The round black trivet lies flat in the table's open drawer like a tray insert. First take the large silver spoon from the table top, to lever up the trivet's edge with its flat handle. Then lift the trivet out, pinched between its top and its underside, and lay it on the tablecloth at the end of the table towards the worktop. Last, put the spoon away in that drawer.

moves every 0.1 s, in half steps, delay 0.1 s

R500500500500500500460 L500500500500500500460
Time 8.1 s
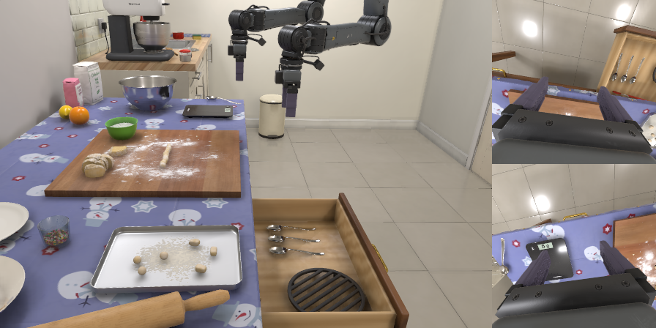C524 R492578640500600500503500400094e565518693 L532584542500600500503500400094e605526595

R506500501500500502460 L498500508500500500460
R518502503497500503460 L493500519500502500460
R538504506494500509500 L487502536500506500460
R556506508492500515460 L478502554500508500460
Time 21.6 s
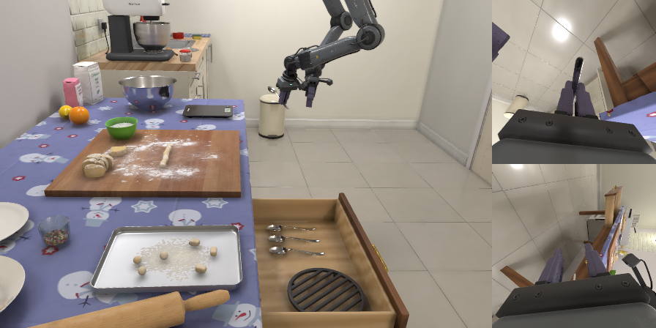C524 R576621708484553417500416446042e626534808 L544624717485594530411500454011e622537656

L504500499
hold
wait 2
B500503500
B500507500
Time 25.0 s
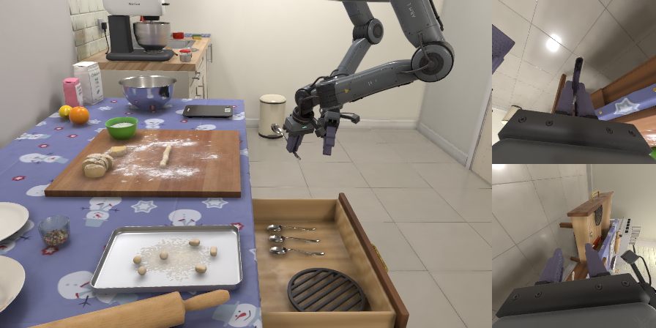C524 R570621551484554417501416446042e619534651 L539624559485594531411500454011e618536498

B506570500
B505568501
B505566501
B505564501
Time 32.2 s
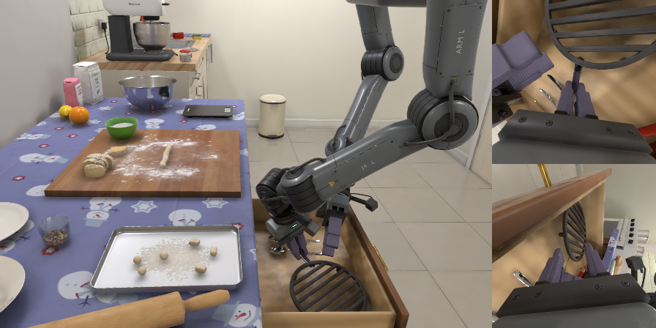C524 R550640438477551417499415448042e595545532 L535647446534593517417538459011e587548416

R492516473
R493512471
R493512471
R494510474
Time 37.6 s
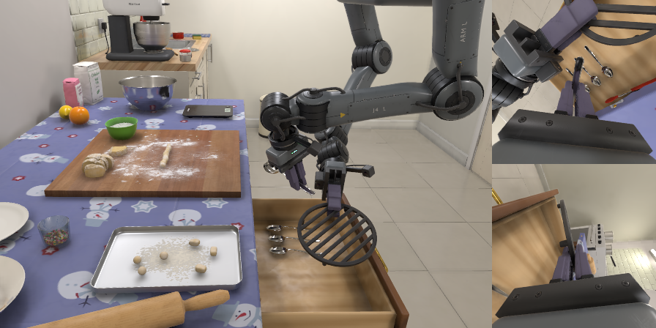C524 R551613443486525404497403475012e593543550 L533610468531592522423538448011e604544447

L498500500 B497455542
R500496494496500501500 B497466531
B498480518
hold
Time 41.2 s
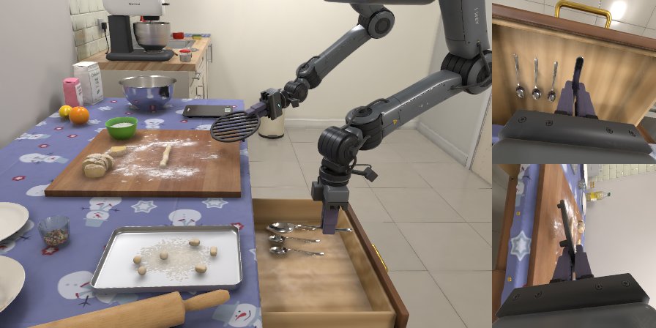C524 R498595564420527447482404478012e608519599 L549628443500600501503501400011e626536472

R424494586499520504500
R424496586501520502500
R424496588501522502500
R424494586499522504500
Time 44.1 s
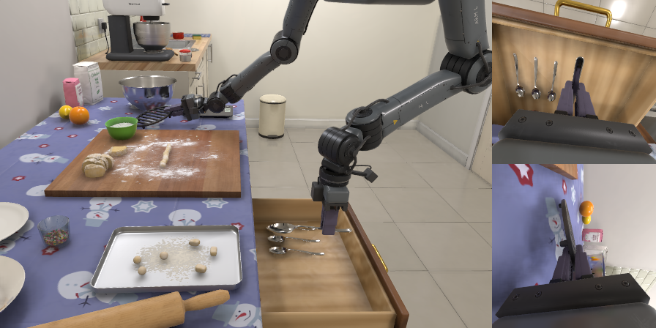C524 R416613633403524508476404488012e532542599 L549628443499600501503501400011e626536473

R500500500
hold
hold
hold
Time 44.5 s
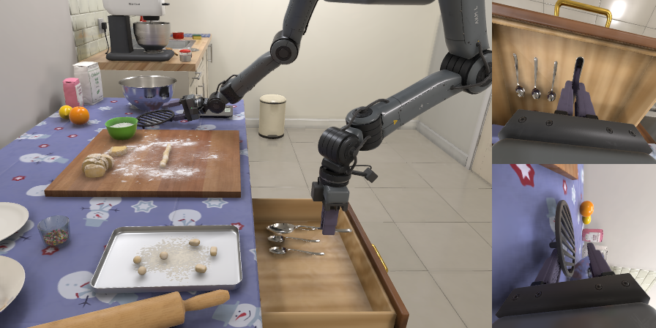C524 R417614633403523508476404488052e532542599 L549628443499600501503501400011e626536473

hold
hold
R498500501500500494500
R498504501497500487500
R498506501495502478500
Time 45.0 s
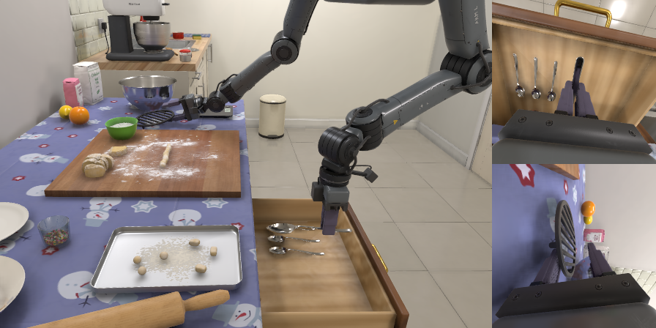C524 R416614633404527508472405489052e533542599 L549628443499600501503501400011e626536473

R498508501495502472500
R498510501494502467500
R498512501492502465500
R498510501493502463500
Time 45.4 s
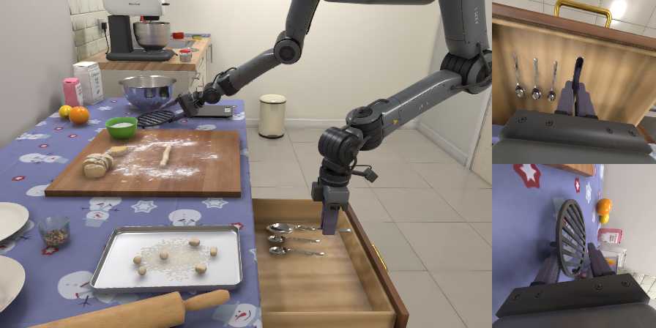C524 R416616633412547508452412494052e535542600 L549628443500600501503501400011e626536473

R500508502492502465500e486488523
R506506501492502473500
R514506502494502482500
R522504502494502490500
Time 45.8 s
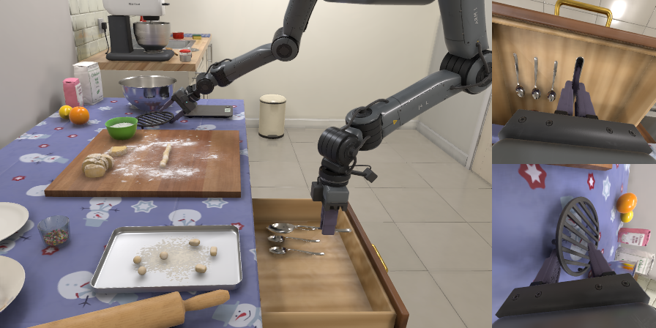C524 R417618633426566506433425499052e533540604 L549628443499600501503501400011e626536473

R529504501495504497500
R531502500496504499500
R533498500496502501500
R537490499498502501500
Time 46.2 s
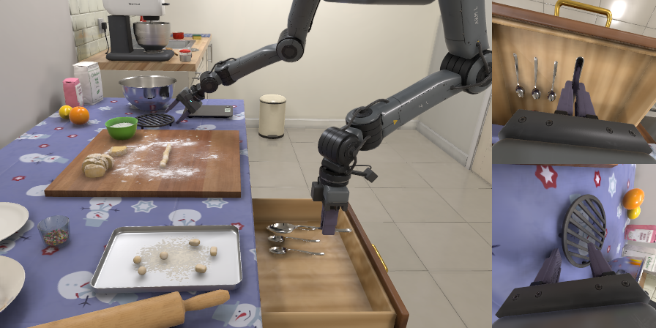C524 R423619633428569505431427503052e538541604 L549628443499600501503501400011e626536473

R544480499498502500500
R550466496
R550454496
R540460496
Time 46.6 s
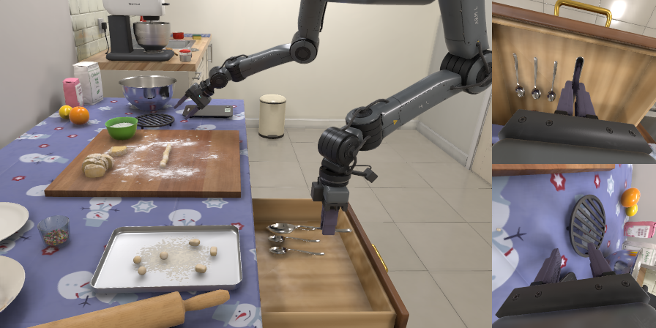C524 R433613633428569505431428505052e550542604 L549628443499600501503501400011e626536473

R525474498
R511488499
R502496500
hold
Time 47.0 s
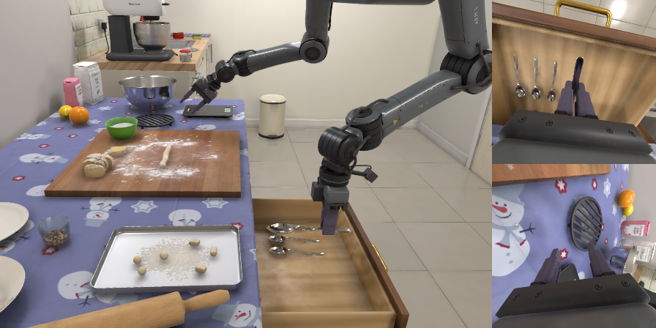C524 R438608632428569505431428505052e558541604 L549628443499600501503501400011e626536473

hold
L500514500
L500534500
L500560500
L500578500
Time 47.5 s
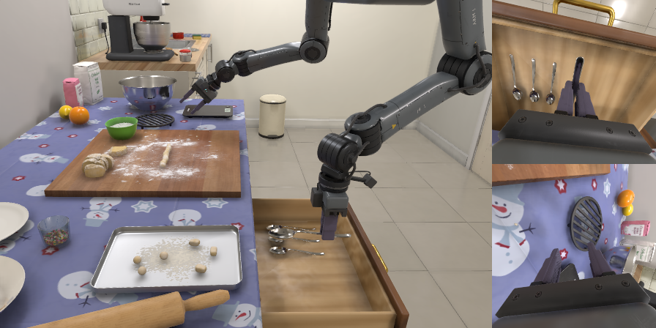C524 R438608632428569505431428505052e558541604 L549634443500600501503501400011e624537473

L500582502
L500574500
L500556500
L500538500
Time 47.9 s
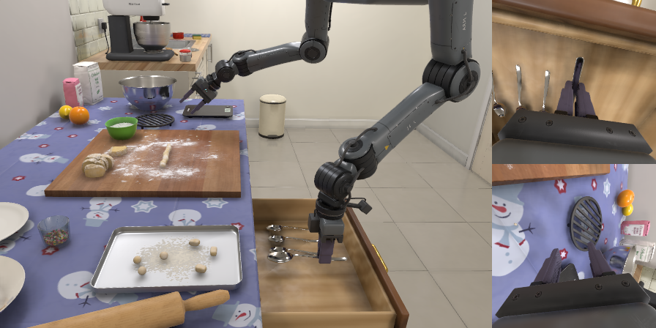C524 R438608632428569505431428505052e558541604 L549651443500600501503501400011e616541472

L500524500
L500514498
hold
hold
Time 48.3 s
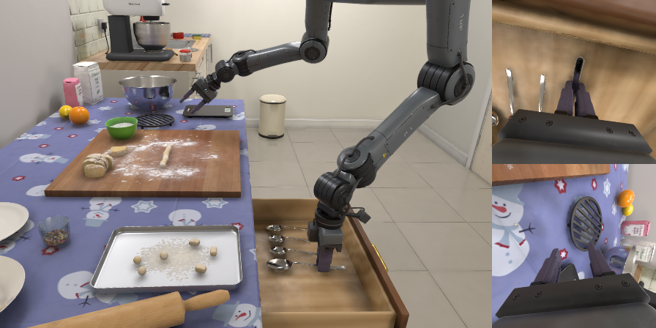C524 R438608632428569505431428505052e558541604 L549656443499600501503501400011e613543471

hold
L500500500498500500513
hold
hold
hold
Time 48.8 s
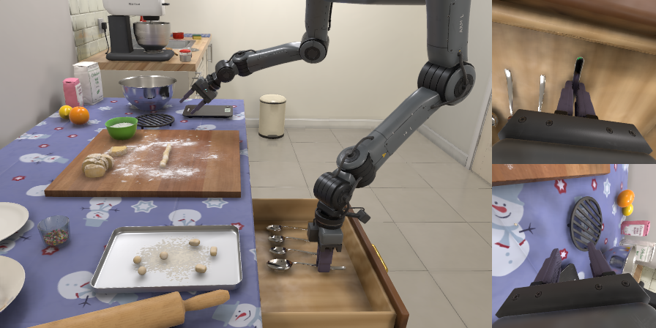C524 R438608632428569505431428505052e558541604 L549656443499600500503500400011e613543471

hold
hold
L500494500
L500486500
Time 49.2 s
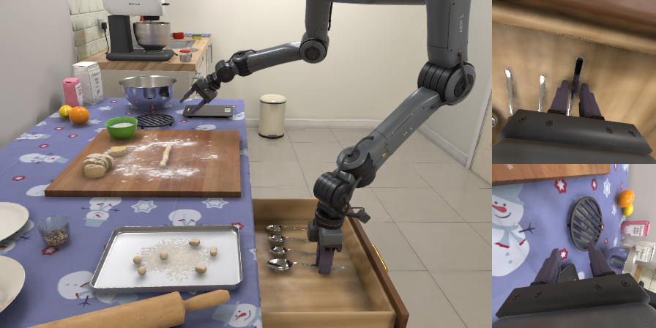C524 R438608632428569505431428505052e558541604 L549656443499600500503500400024e613543471

L502468500e513492514
L502444500
L500426502
L500414500
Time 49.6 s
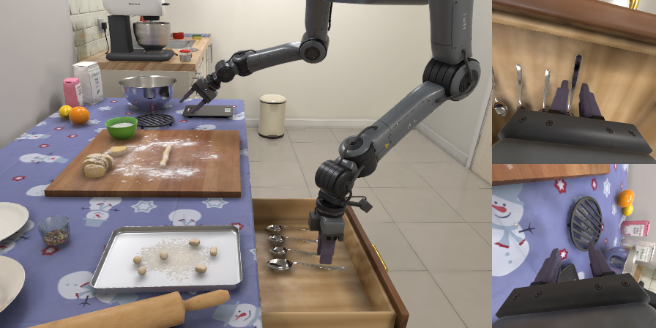C524 R438608632428569505431428505052e558541604 L549646443499600500503500400024e617541473

L500408500
L500408500
L500422500
L500446500
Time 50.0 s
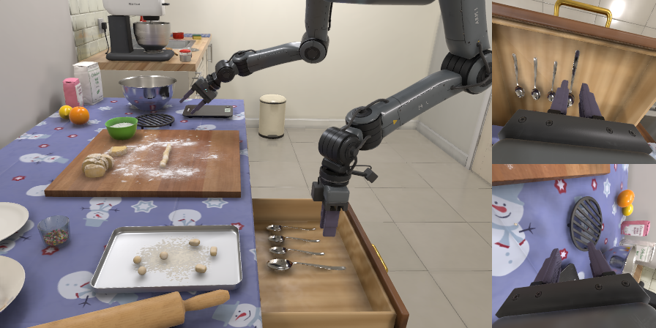C524 R438608632428569505431428505052e558541604 L549626443499600500503500400024e626536473

L500470500
R500500500
hold
hold
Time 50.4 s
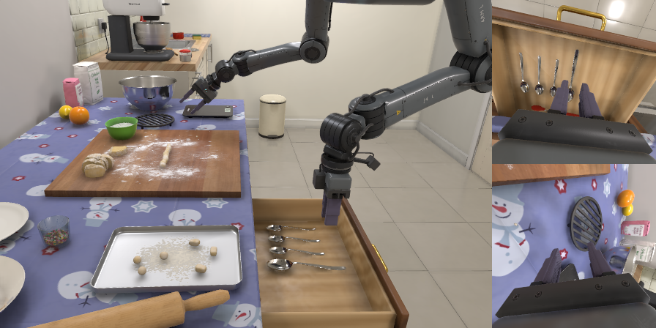C524 R438608632428569505431428505052e558541604 L549621443499600500503500400024e629535470

hold
hold
hold
hold
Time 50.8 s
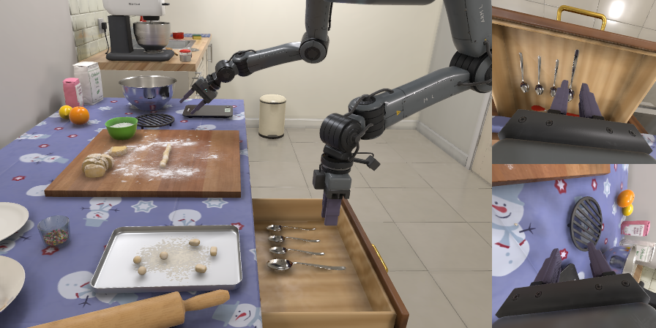C524 R438608632428569505431428505052e558541604 L549621443499600500503500400024e629535470

hold
hold
hold
hold
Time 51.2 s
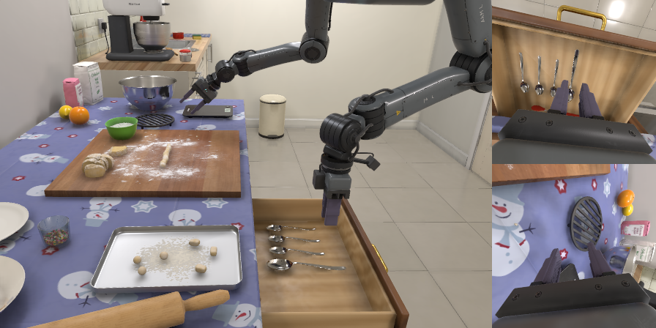C524 R438608632428569505431428505052e558541604 L549621443499600500503500400024e629535470

done
